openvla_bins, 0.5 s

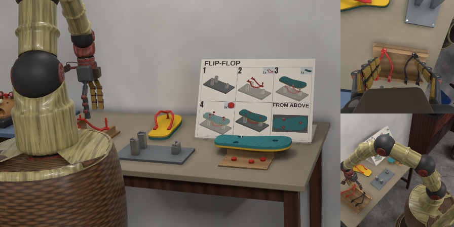R -287 -9 2107, 9 96 28, -20 29 -94, 107. Camera 723, -8 -95 -30

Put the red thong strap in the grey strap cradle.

106 149 173 130 161 138 200
